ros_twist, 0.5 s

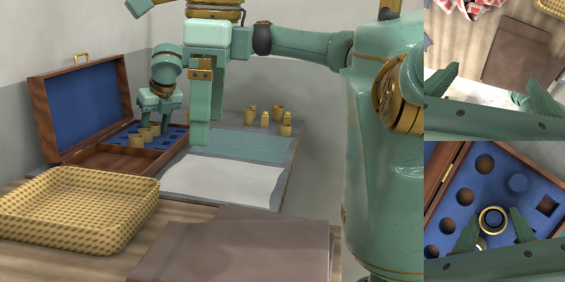R 640 -309 38, 22 -26 -94, -76 -64 0, 48. L 396 386 259, 0 0 -100, 0 -100 0, 110. Base. Camera 317 954 411, 12 -95 -29, -99 -14 5

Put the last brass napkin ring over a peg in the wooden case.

right_twist: {linear: {x: -0.008, y: -0.002, z: 0.067}, angular: {x: 0.00, y: 0.00, z: 0.00}}
right_gripper: {position: 0.048}
left_twist: {linear: {x: 0.000, y: 0.000, z: 0.000}, angular: {x: 0.00, y: 0.00, z: 0.00}}
left_gripper: {position: 0.110}
cmd_vel: {linear: {x: 0.000, y: 0.000}, angular: {z: 0.000}}
